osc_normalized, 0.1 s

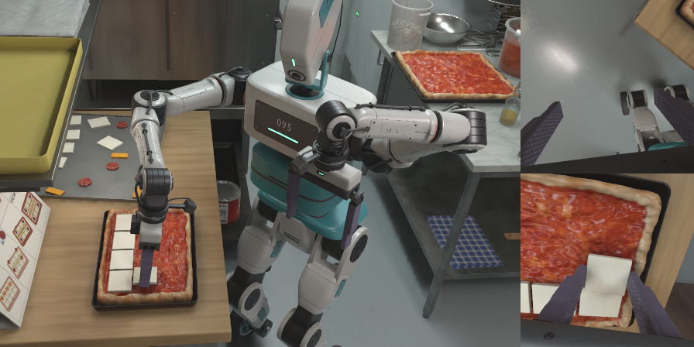R 589 -60 62, 17 -2 -99, 69 72 10, 58. L 406 287 303, 0 0 -100, 0 -100 0, 128. Base. Camera 1241 739 1114, -65 -48 -59, -63 77 7

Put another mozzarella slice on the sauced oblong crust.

[0.000, 0.001, -0.016, 0.000, 0.000, 0.000, 0.11, 0.000, 0.000, 0.000, 0.000, 0.000, 0.000, -1.00, 0.000, 0.000, 0.000]
